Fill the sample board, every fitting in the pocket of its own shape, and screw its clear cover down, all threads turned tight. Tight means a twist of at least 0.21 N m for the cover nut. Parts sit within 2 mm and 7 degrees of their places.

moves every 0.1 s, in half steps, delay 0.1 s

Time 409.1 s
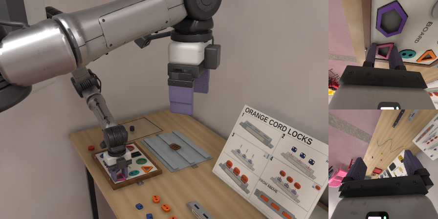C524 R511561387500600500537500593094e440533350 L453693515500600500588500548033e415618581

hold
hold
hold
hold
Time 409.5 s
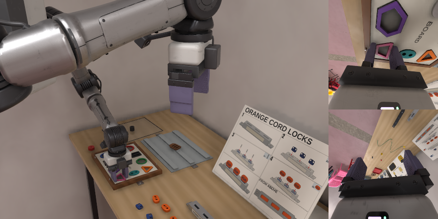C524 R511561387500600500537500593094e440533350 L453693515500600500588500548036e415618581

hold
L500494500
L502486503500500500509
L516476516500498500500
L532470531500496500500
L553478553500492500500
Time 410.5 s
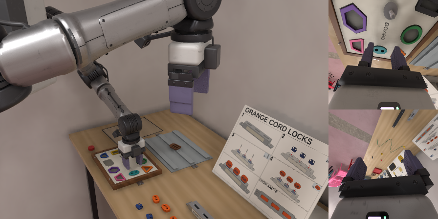C524 R511561388500600500537500593094e440533350 L468687529500600500584500554045e423609589

L577500578500490500500
L576500576500490500500
L576498576502490499500
L576500576502490499500e526490501
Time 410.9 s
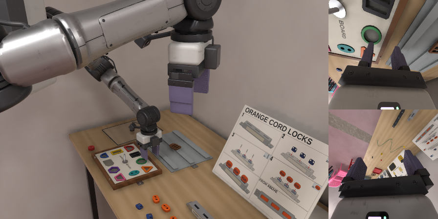C524 R511561387500600500537500593094e440533350 L485687546499600500580501560045e430603593

L577500578499490498500e527496496
L575502574500490500500
L573502571502490499500
L557510555500492500500
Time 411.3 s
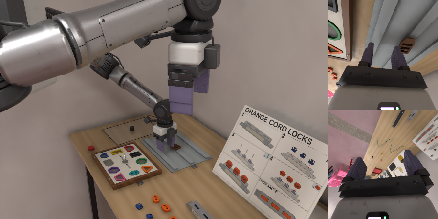C524 R511561387500600500537500593094e440533350 L501688562500600500575500566045e437601592

L537516538500496500500
L516514518
L503508505
hold
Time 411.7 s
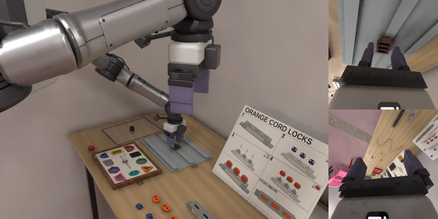C524 R511561387500600500537500593094e440533350 L510690571499600500573501569045e442603589

L500502500
hold
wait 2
L502508499
L503516498
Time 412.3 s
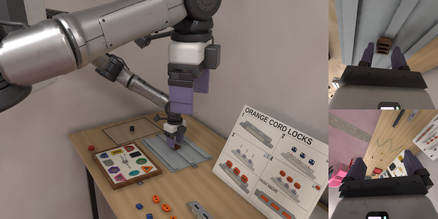C524 R511561387500600500537500593094e440533350 L510690571500600500573500569045e442603589

L502516499
L500510500
hold
hold
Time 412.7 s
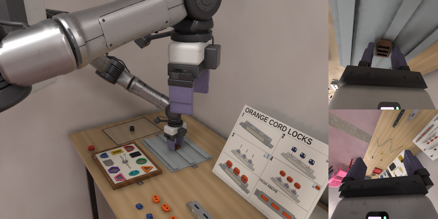C524 R511561387500600500537500593094e440533350 L510693571500600500573500569045e442605587

L500500500500500500487
L500500500
hold
hold
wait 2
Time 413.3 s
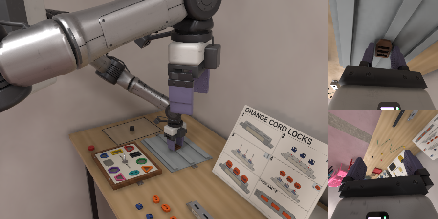C524 R511561387500600500537500593094e440533350 L511693571500600500573500569038e442605587

hold
hold
L500492500500500500495
L500482500
L501474502
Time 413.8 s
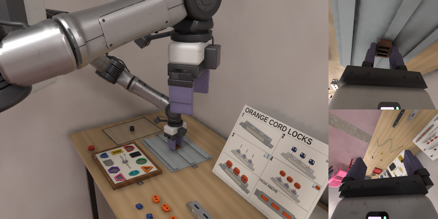C524 R511561387500600500537500593094e440533350 L511692571500600500573500569036e442605587

L497470500500498500500
L487458495500486500500
L473450490500470500500
L453462482500448500500
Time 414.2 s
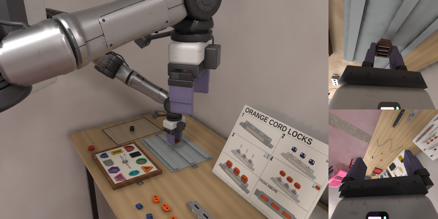C524 R511560387500600500537500593094e440533350 L509684570500600500567500574036e441601591

L438480475498430501500
L430494471498420501500
L429498469500420500500e431522500
L430500471500420500500
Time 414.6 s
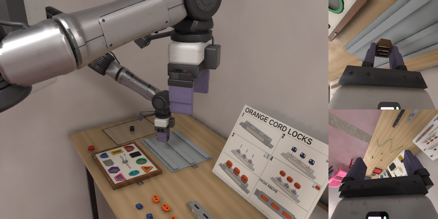C524 R511561387500600500537500593094e440533350 L496680565500600500522500598036e431598596

L429502472500420500500
L429502472500418500500
L430502471498420501500
L430502471498420501500
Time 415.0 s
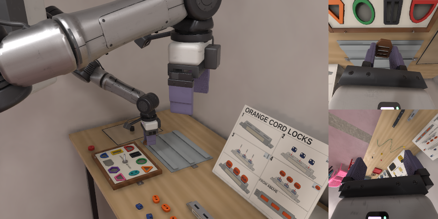C524 R511561387500600500537500593094e440533350 L480680559500600500463500593036e414605593

L430500471501420502500
L430500471501418502500
L430502471500420500500
L430502471500420500500
